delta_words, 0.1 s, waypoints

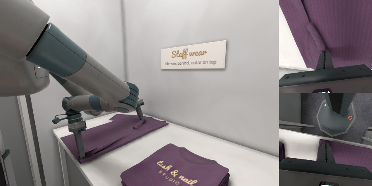R -303 423 659, 16 97 -19, -63 25 73, 3. L 5 419 1085, 29 95 -8, -64 25 73, 3. Base. Camera 454, -1 18 98, 100 4 0

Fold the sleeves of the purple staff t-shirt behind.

R right 1 down 1 near 1 tipaway 0 close 2 L left 3 down 5 away 2 tipaway 0 close 1 B500500500
